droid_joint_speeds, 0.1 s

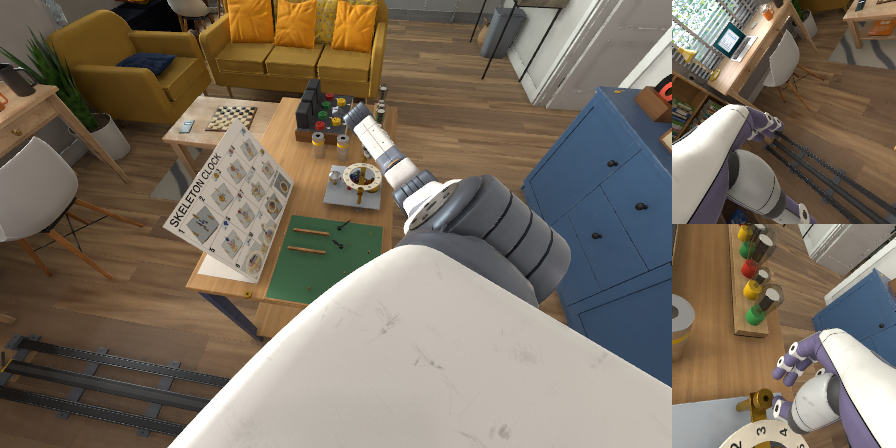R joints 21 42 11 58 -1 -77 69, 462 -724 111, 0 -1 -100, -7 -100 1, 16, tips 11 34 123, 24 65 125, 6 65 125, -10 41 65, -21 39 59. L joints 95 43 -68 113 68 -98 64, 538 150 493, 0 0 -100, -100 0 0, 96, tips 15 12 123, 21 -106 124, 4 -106 125, -13 -107 122, -28 -104 102. Torso joints 836. Base. Head -52 55. Camera 94 -57 737, 36 -45 -82, -78 -62 0

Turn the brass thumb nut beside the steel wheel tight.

[0.03, 0.03, -0.07, -0.05, 0.16, 0.27, -0.37, 0.74, 0.004, -0.016, 0.000, 0.000, 0.000, 0.000, 0.000, 0.000, 0.000, 0.000, 0.000, 0.000, 0.000, 0.000, 0.000, 0.00, -0.02, -0.01, -0.02, -0.01, 0.00, 0.00, 0.00, 0.000, 0.000, 0.000, 0.000, 0.000, 0.000, 0.000, 0.000, 0.000, 0.000, 0.000, 0.000, 0.000, 0.000, 0.000, 0.000, 0.000, 0.000, 0.00, 0.00, 0.00]
